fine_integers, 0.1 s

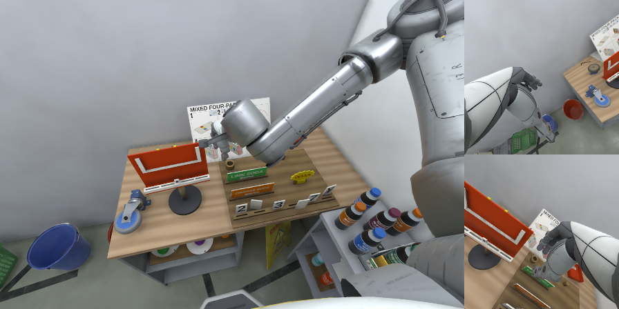R 539 -65 1168, 4 3 -100, 99 12 5, 38, tips 14 24 134, 25 77 135, 6 78 135, -11 78 132. L 419 530 1415, 0 0 -100, -100 0 0, 104, tips 9 10 133, 25 -112 135, 7 -113 135, -11 -113 131. Base. Head -12 48. Camera 132 -14 1608, 65 -14 -75, -21 -98 0
53937,-6493,116808,20778,23401,862,3785,1414,2355,13400,2534,7713,13537,634,7808,13538,-1094,7784,13160,41866,53036,141454,22188,-22195,18,10370,877,991,13309,2490,-11246,13484,651,-11255,13531,-1134,-11329,13127,0,0,0,-2095,8392

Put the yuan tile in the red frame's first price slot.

53286,-11578,114567,20654,23459,717,3823,1400,2306,13393,2529,7687,13565,636,7804,13541,-1088,7723,13156,41854,53024,141420,22190,-22192,1,10370,877,989,13310,2490,-11247,13484,651,-11255,13531,-1134,-11329,13127,-1,-1,0,-2091,8391
